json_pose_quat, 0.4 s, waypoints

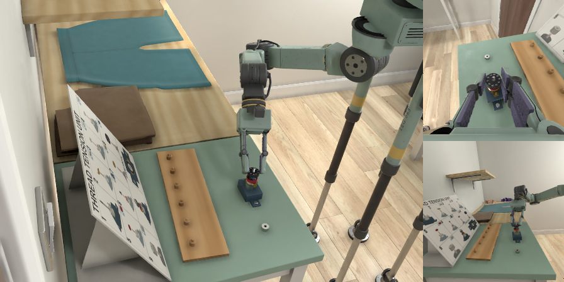R 613 251 90, 12 77 -63, 99 -15 0, 31. Camera 969 1082 885, -21 -75 -63, -98 20 9
{"arm": {"position": [0.613, 0.251, 0.090], "rotation": [0.280, -0.684, -0.589, -0.326], "gripper": 0.031}}

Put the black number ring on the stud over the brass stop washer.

{"arm": {"rotation": [0.279, -0.685, -0.589, -0.325], "gripper": 0.043}}
